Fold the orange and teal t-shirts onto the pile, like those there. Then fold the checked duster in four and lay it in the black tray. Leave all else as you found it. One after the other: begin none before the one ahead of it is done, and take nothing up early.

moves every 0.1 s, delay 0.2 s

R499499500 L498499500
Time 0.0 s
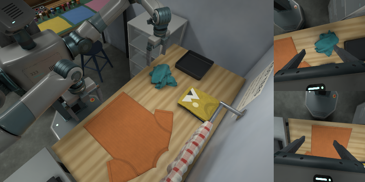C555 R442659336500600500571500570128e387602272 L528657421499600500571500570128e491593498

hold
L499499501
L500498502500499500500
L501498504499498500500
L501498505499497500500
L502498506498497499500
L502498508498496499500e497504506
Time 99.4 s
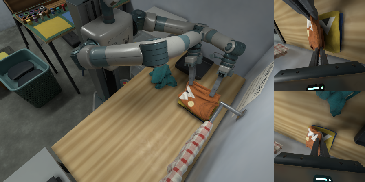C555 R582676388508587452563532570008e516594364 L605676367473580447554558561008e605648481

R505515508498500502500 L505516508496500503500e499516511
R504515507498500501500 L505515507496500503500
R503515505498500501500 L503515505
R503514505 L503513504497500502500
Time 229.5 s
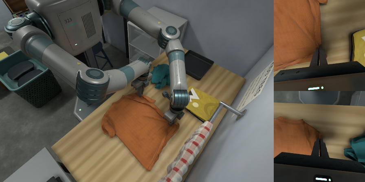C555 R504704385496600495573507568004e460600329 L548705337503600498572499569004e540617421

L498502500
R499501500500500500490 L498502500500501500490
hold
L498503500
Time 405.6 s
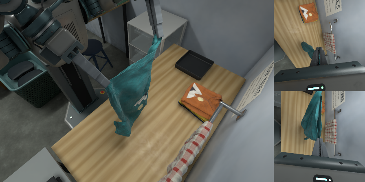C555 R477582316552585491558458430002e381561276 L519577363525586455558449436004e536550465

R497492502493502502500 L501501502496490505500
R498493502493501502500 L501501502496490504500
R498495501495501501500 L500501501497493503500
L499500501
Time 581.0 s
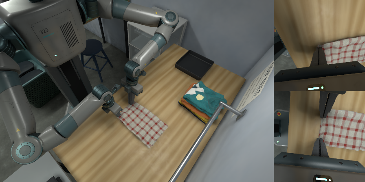C555 R471704351517598508574493433003e397646289 L489705371493598482575493434002e542612448

R501479499 L501479500
R502476498 L501475499500499500500
R503474497 L503474498
R504475495 L505475496
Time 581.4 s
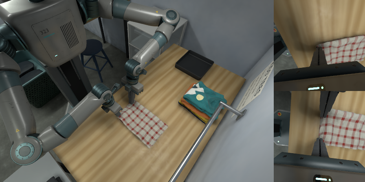C555 R471701350517598508573493433003e397644288 L490701371493598482575493434002e542609448

R505476495 L506477495
R505480494 L506480495
R505483495 L505483495
R503490497 L503489497
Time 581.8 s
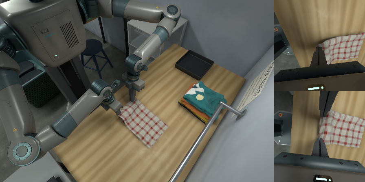C555 R473692348517598508573493433003e400640286 L492692370493598482576493435002e543604449

hold
hold
R499499500
hold
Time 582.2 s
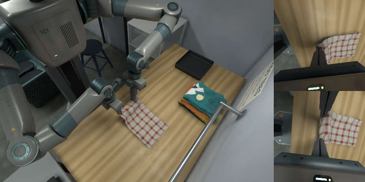C555 R474688347517598508574493433003e401637286 L493688368493598482576493435002e543601449

R499498499 L500499500
R503494496 L503494497
R507489493 L507489493
R510485490 L511485490500501499500
R512484489 L512485489
R513485488 L514485488
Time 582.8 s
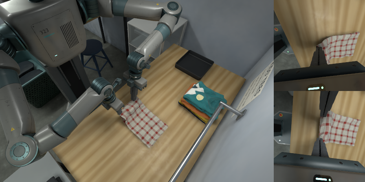C555 R475687346517598508574493433003e401636285 L494686367493598482576493435002e543600449

R515486486 L515486487e499489493
R518487484 L518487484e499490492
R521488481 L521488482e499491491
R524490479 L524490479
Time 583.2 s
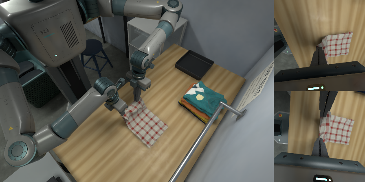C555 R480682342517598508574493433003e403632285 L499682363494598482575493434002e543597448

R526491477 L526491477
R528494475 L528493475
R529496474500500500500 L529496475
R529502474 L530502474501500500500
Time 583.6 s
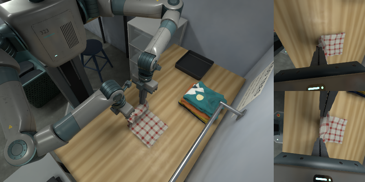C555 R488678335517598508574493433003e406628285 L507678356493598482575493434002e543594445

R529508474 L530508474
R528513474500500500500 L529514475e495510478
R527517475501500500500 L527517476500500500500e494512476
R525519477 L526519478500500500500e494513478
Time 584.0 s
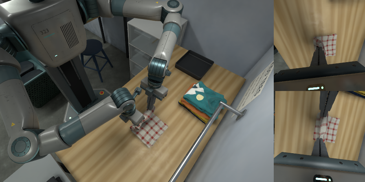C555 R499679325516598509574494433003e411626286 L518678347493598483575494434002e542595439

R523521480500500500500 L523520480501500500500
R520523482500500501500 L520523483
R518522484 L518522484
R514522486 L516522486500500500500
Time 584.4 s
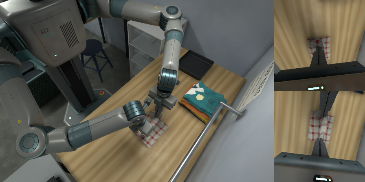C555 R508685317515598510574496433003e415626290 L527685339492598484575496434002e540599432

R512522489 L513521489
R510521491 L510520491
R508520492 L508520492
R507518493 L507519493
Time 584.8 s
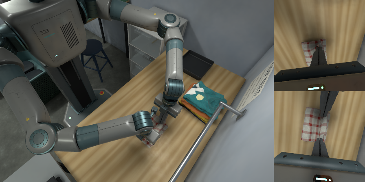C555 R514693312514598511574497433003e420628294 L533693333491598485575497434002e538605426

R506516494 L506517495
R503511496500500500500 L504511497
L502505499
hold
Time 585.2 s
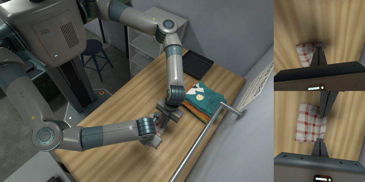C555 R517700309514598510574497433003e422630297 L536700330491598485575497433002e536610423

hold
hold
hold
R500498499500500500533 L500497500500500500534
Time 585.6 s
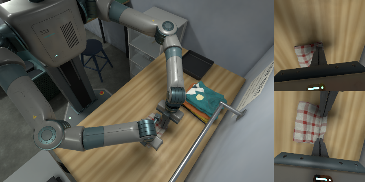C555 R517702309514598511574497433003e423631297 L537702330491598485575496434002e535611422

R501495498 L501495499
R502493498 L502493498
R502492498 L502492497
R502492498 L502492497e498494492
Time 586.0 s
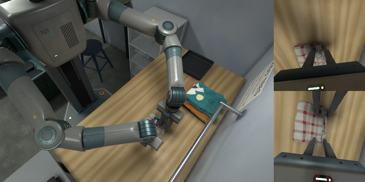C555 R518701308514598511574497433036e423631297 L537701330491598485575496434036e535611422

R502492498 L502492497e498494492
Le498497493
hold
hold
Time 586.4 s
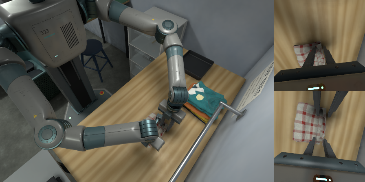C555 R519699307514598511574497433036e424629297 L538699329491598485575496434036e535609421

R499499500
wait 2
R500501500500500500503 L499500500500500500503
R500503500500500500507 L499502500501500500504
R501506500 L499505500501500501500
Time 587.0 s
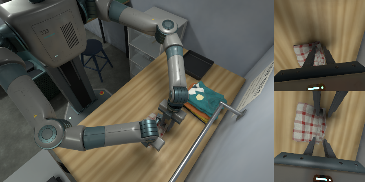C555 R519699307514598511574497433036e424629298 L538699329491598485575496434036e535608421

R501508500501500500500 L499506500
R501508500 L500506500
R500506500 L500504500500500501500
R500503501500499500500 L499502501500500500503
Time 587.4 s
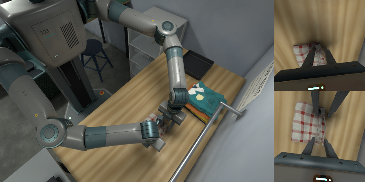C555 R520701307514598511574498433043e425630299 L538701328490598486575498434040e534610420

R499501501500499500503 L499501501
R499499501
R499499500500500500497
hold
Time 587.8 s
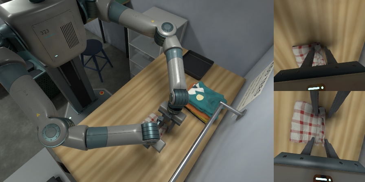C555 R520703307513598512575498433046e425630300 L538702328490598486575498434043e534611419

hold
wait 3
R498498501500500500503
hold
hold
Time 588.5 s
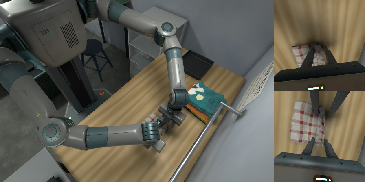C555 R520703307513598512575498433043e426630300 L538702328490598486575498434043e534611419

R499498501500500500497
hold
R499499501500500500503
hold
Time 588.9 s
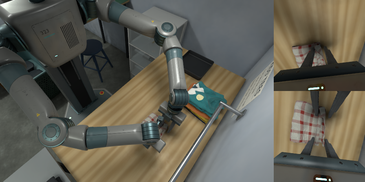C555 R520703307513598512575498433043e426630300 L538702328490598486575498434043e534611419

hold
hold
R499499500500500500490 L499498501500500500487
R499499500500500500490
R499498500500500500497
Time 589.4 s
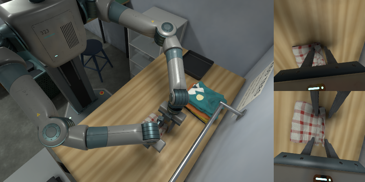C555 R520703307513598512575498433046e426630300 L538702328490598486575498434043e534611419

L499499500
R499498501500500500496
hold
hold
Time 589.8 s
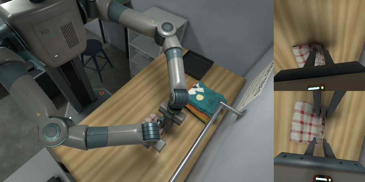C555 R520702307513598512575498433032e426630300 L539702328490598486575498434030e534611419

R499499500500500500490 L499499501500500500488
R499499500500500500490
R499499500500500500497
hold
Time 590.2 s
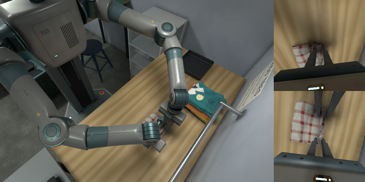C555 R520702307513598512575499433022e426630300 L538702328490598486575498434018e534611419

hold
hold
R499499500500500499491 L499499500500500500491
hold
R499499500500500500497
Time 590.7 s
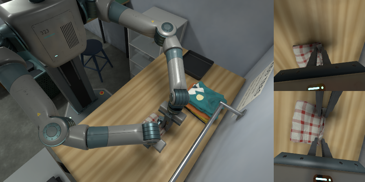C555 R520702307513598512575499433009e426630300 L539702328490598486575498434018e534611419

hold
R499499501500500500505
L498499501500500500497
R498499500500500500495 L498499501500500500490
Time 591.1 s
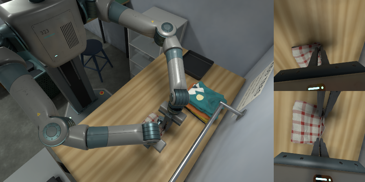C555 R520702307513598512575499433004e426630300 L539702328490598486575498434011e534611419

hold
hold
hold
hold
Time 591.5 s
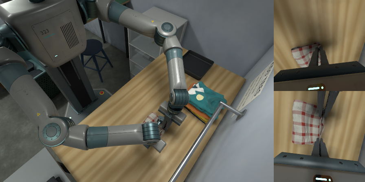C555 R520702307513598512575499433003e426630300 L538702328490598486575498434008e534611419

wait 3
R498494502 L498493501
R496489503 L497488502
R494483504499501499500 L495483504
R493481505 L493481505
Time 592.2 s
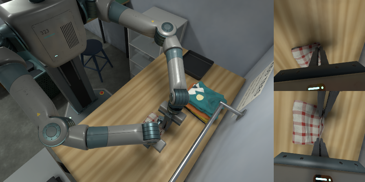C555 R520702307513598512575499433003e426630300 L538701328490598486575498434008e534611419

R491481507 L492481506
R489481509 L489481508
R484481513 L485481512500500500500
R480480517 L481480516
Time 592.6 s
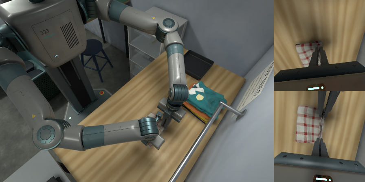C555 R518696309514598511574497433003e424628297 L536695330490598486575498434008e536607422

R476481520500500500500 L477481519500500499500e507485518
R475483520 L477483520
R481489515500500500500 L482489515
R489497508500500500500 L490498509500500500500
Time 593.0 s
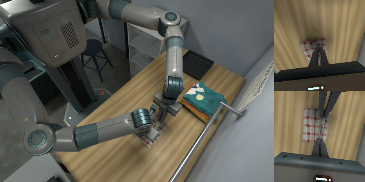C555 R511689314514598510574497433003e419627292 L530689335491598485575497434008e538603428

R500510499 L500510500
R507519492 L508519495
R510523490 L511523492
R510522490 L510521492
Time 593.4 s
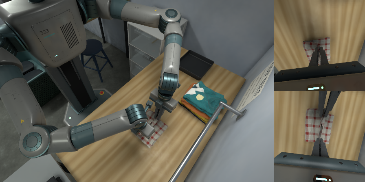C555 R508689317514598510574497433003e416627290 L528689338491599485575497434008e539601431

R508519491499500499500 L508517492
R507516493 L507514494
R507514493 L507512494
R506512494 L506511494
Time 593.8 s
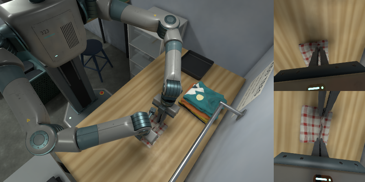C555 R512697313514598510574497433003e418630293 L531697335491598485575497434008e538606428

R504508496
L501503499
R499500500
hold
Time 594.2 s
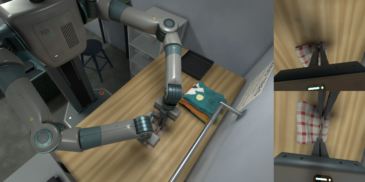C555 R514701311514598510574496433003e420631295 L533700333491598485575497434008e537609425

hold
R499499500500500500527 L499498500500500500521
R499498500
R499497500 L499497500
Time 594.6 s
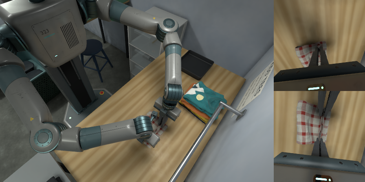C555 R514701311515598510574496433003e420632295 L533700333491598485575497434008e537609425

R499496501 L499496500
hold
R500498500 L500498500
R503499497 L503500497
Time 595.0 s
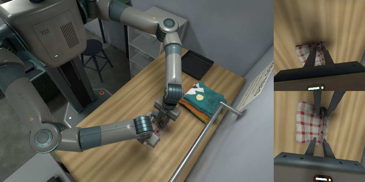C555 R514701311514598510574496433030e420631295 L533700333491598485575497434029e537609425

R507499493 L507501493
R511500491 L510501490e494501486
R513500489 L512501488499500500500
R516501487 L514501486499500499500
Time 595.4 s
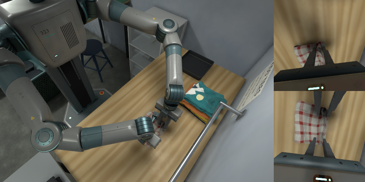C555 R516701310514598510574496433030e421631296 L535700332491598485575497434029e536609424

R517501486499500499500 L516500485
R515498487 L513498487499500498500
R510493491 L510494491
R505483495499500499500 L505486495
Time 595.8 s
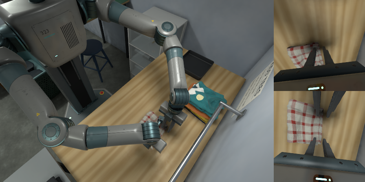C555 R522702305514598510574496433030e426629299 L540701326491598484575496434029e534610419

R500475499 L501478499499499499503
R494472504 L495474504
R487474510500500499504 L488475510
R480478517500500499500 L480478516
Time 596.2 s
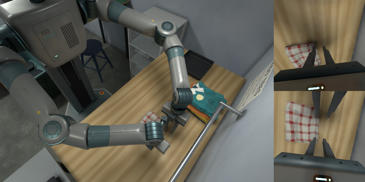C555 R524696303515598509574495433030e428626300 L542696325493598483575494434032e534609418

R475481522e480504485 L476481521499500499504e509485521
R472486524499500499500 L473486523
R471491524499500500504 L472490524
R473495522 L474495523500500500500
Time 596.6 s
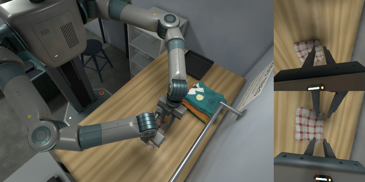C555 R518689309517598509574493433034e422625294 L536689330494598482575493435036e537603424

R475498520500500500500 L476498521500500500503
R478500519500500499500 L478500518499500500500
R479501518500500499504 L479500517499500499500
R480501517500500499500 L480501516e503497511
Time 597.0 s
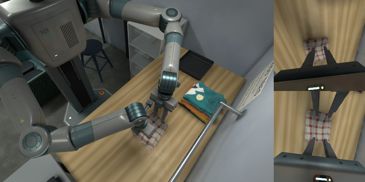C555 R509687317517598507574492433038e416627290 L528687338495598482575492435039e540601432

R481501515 L481501516500500499503
R483502514499500499500 L483502514500500500500
R484503513 L484503513500500500500
R485504512 L485504513
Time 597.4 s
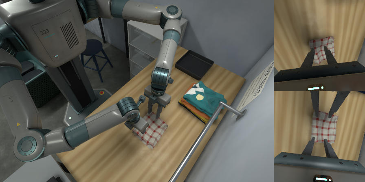C555 R502688322519598507573491433042e411630288 L521688343496598481575490435042e541600437

R486504512500500500503 L486504512499500500500
R490502508 L490502508
L494501504
hold
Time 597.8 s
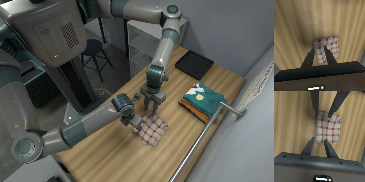C555 R498689327519598506573490433045e408631287 L517689348496598480576490435042e542600440

hold
hold
hold
hold
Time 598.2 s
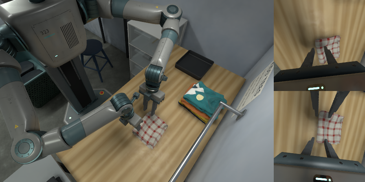C555 R497690327519598506573490433045e408632287 L516690348496598480575490435042e542601441

R500504502 L499504502
R501510503 L498509503501500499503
R501517504 L498516504
R501520503500501500500 L497519504
R500523502 L497522503
R499523501 L498522502
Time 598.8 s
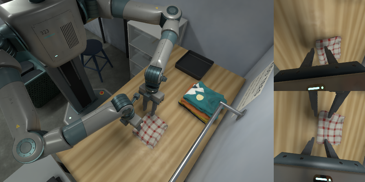C555 R498693328519598506573490433045e408633288 L516693349497598480575490435045e542602440

R499520501 L499519501
R499516501 L499516500
R499510501 L499509500
hold
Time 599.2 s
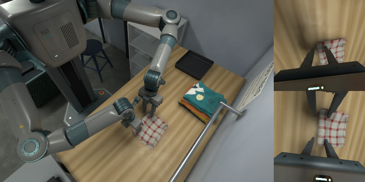C555 R498701328519598506573490432045e407637289 L515700350497598481575490435045e541607440

hold
hold
R499499500
R499500500 L499501500
R500501500 L499502500
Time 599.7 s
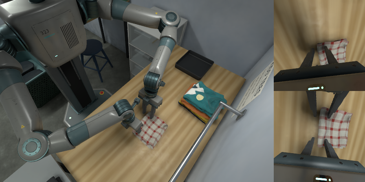C555 R498703328519598506573490432045e407639290 L515703350497598480575490435045e541609440

R500502500 L499503499
R500503501 L499503499
R499503501 L499503499
R499503501 L499503500
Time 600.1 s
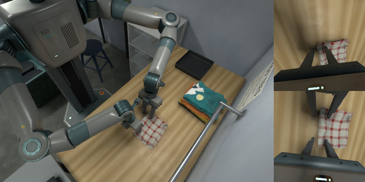C555 R498704328519598506573490432045e407639290 L515704349497598480575490435045e541609439

L499503500
hold
R501503500 L501503499
R502502499500500500494 L502503498500500500493
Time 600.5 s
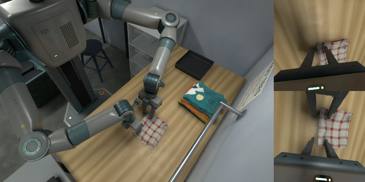C555 R498704328519598506573490432045e407639290 L515704349497598481575490435045e541609439

R503502498 L503502497
R504502496500500499491 L504501496499500499494
R504502496 L505501495
R503501496500500499494 L504501496499500499492
